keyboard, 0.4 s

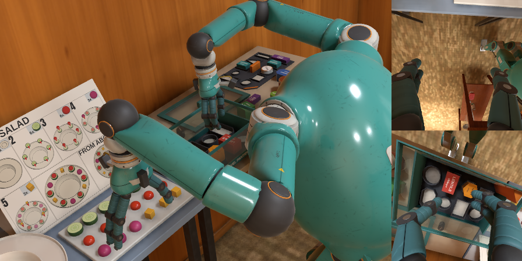R -30 823 1303, 12 99 -4, -33 0 -94, 55, tips 0 -37 145, 12 35 146, -12 35 146. L -190 706 777, 1 100 0, 67 0 74, 126, tips 0 75 145, 12 -74 147, -12 -74 147. Base. Camera 960, -6 55 83, 99 12 0

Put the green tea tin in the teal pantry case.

R> d37 r21 w82 i1 e13 l2
